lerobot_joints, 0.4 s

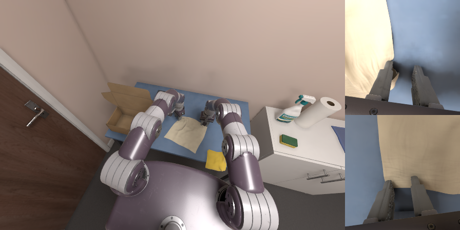R joints -10 82 6 52 0 39 11, 568 -94 814, 0 0 -100, 1 100 0, 30. L joints -8 82 9 47 0 41 -33, 578 115 815, 0 -1 -100, 65 76 0, 33. Torso joints 813. Base. Camera 13 18 1678, 55 14 -82, 24 -97 0
{"right_j1.pos": -10.5, "right_j2.pos": 82.5, "right_j3.pos": 6.3, "right_j4.pos": 51.9, "right_j5.pos": 0.5, "right_j6.pos": 39.3, "right_j7.pos": 10.6, "right_grip.pos": 32, "left_j1.pos": -8.0, "left_j2.pos": 82.3, "left_j3.pos": 8.9, "left_j4.pos": 47.3, "left_j5.pos": 0.4, "left_j6.pos": 41.1, "left_j7.pos": -32.5, "left_grip.pos": 35, "t1.pos": 813.1, "forward.pos": 0.0, "left.pos": 0.0, "turn_left.pos": 0.0}

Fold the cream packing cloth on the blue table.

{"right_j1.pos": -9.8, "right_j2.pos": 80.2, "right_j3.pos": 7.1, "right_j4.pos": 54.0, "right_j5.pos": 0.1, "right_j6.pos": 38.8, "right_j7.pos": 10.2, "right_grip.pos": 38, "left_j1.pos": -8.0, "left_j2.pos": 83.8, "left_j3.pos": 6.9, "left_j4.pos": 44.7, "left_j5.pos": 0.3, "left_j6.pos": 44.2, "left_j7.pos": -32.4, "left_grip.pos": 42, "t1.pos": 813.0, "forward.pos": -0.1, "left.pos": 0.0, "turn_left.pos": 0.0}
